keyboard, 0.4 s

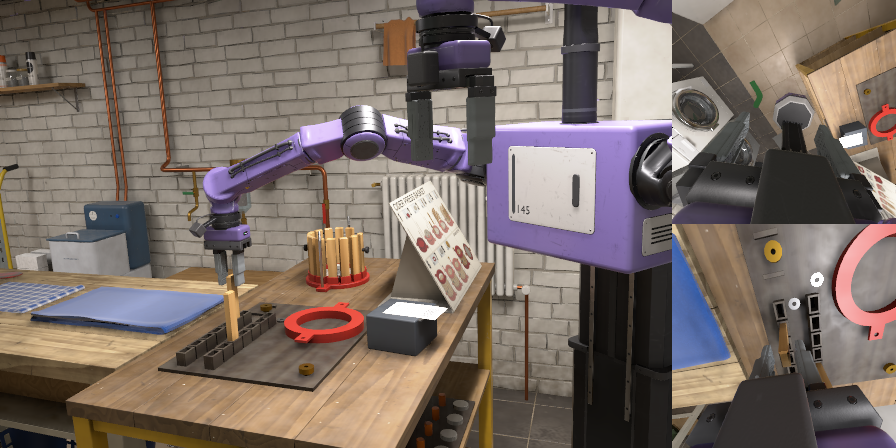R -259 366 1326, 0 100 -1, 93 0 -38, 32. L 131 58 721, 0 100 0, -49 0 87, 94. Base. Camera 494, -1 19 98, 100 6 0

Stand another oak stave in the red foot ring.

R> f1
